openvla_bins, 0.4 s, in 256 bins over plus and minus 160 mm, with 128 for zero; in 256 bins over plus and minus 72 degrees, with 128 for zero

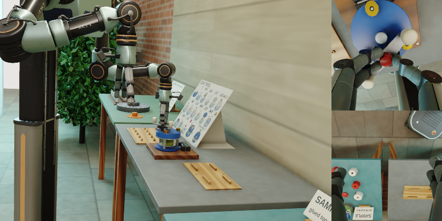R -118 -40 1146, -4 98 17, -30 -18 94, 126, tips 0 -75 146, 12 74 147, -12 74 147. L -13 48 1807, -7 98 18, -10 17 -98, 14, tips 0 17 146, 12 -14 147, -12 -14 147. Base. Camera 519, 7 -98 -18

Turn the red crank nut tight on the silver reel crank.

128 128 128 128 128 128 255 128 128 128 128 128 128 128 128 128 127 128 129 122 203 141 0 128 120 125 128 129 126 128 133 125 128 128 128
